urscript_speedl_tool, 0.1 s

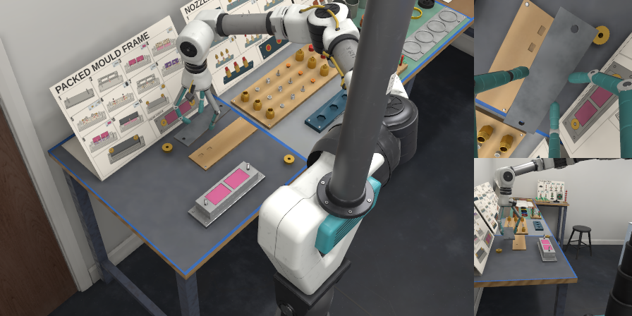R -102 1306 1209, 0 100 0, -76 0 65, 59, tips 0 -45 199, 25 17 199, -26 18 198. Base. Camera 2182, 0 78 63, 100 -1 0

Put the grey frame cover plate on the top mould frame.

speedl(in_tool([0.069, -0.115, -0.024, -0.01, 0.03, 0.03]), a=5)
rq_move(191)
set_thumb([0.000, 0.000, 0.000])
set_index([0.000, 0.000, 0.000])
set_middle([0.000, 0.000, 0.000])
set_base([0.000, 0.000, 0.00])
